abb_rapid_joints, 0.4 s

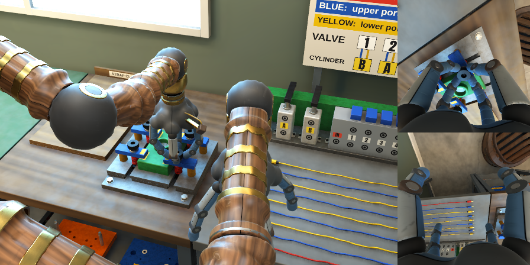R joints 47 66 -90 111 67 -98 -27, 621 -163 223, 0 0 -100, 0 100 0, 195, tips 0 -110 179, 109 0 179, 0 109 179, -109 0 179. L joints -57 74 112 109 -67 -76 8, 594 222 105, 0 0 -100, -41 -91 0, 27, tips 0 24 178, 23 -1 178, -1 -23 178, -24 1 178. Torso joints 520. Base. Camera 328 -757 952, 25 75 -61, 94 -34 -3
T_ROB_R: MoveAbsJ [46.5,66.4,-90.4,110.8,67.5,-97.8,-27.2], vmax, fine, tool0;
T_ROB_R: g_MoveTo 195.4;
T_ROB_R: Set_thumb [0.0,-109.6,178.9];
T_ROB_R: Set_index [109.4,0.0,179.0];
T_ROB_R: Set_middle [0.0,109.4,179.0];
T_ROB_R: Set_ring [-109.4,0.0,179.0];
T_ROB_L: MoveAbsJ [-56.6,73.9,111.8,108.8,-66.8,-75.5,7.7], vmax, fine, tool0;
T_ROB_L: g_MoveTo 27.4;
T_ROB_L: Set_thumb [0.0,23.6,177.8];
T_ROB_L: Set_index [23.4,-1.1,178.0];
T_ROB_L: Set_middle [-1.5,-23.4,178.2];
T_ROB_L: Set_ring [-23.7,1.4,178.2];
Set_torso [520.2];
Set_base [0.0,0.0,0.0];

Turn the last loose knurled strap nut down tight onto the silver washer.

T_ROB_R: MoveAbsJ [46.6,66.3,-90.5,110.9,67.4,-97.7,-27.1], vmax, fine, tool0;
T_ROB_L: MoveAbsJ [-57.9,71.1,109.2,109.5,-64.7,-79.3,-15.8], vmax, fine, tool0;
T_ROB_L: g_MoveTo 12.7;
T_ROB_L: Set_thumb [0.0,5.5,167.5];
T_ROB_L: Set_index [-3.1,0.1,162.0];
T_ROB_L: Set_middle [0.2,3.5,161.3];
T_ROB_L: Set_ring [3.8,0.2,161.8];
Set_torso [521.1];
Set_base [0.2,-0.1,0.0];
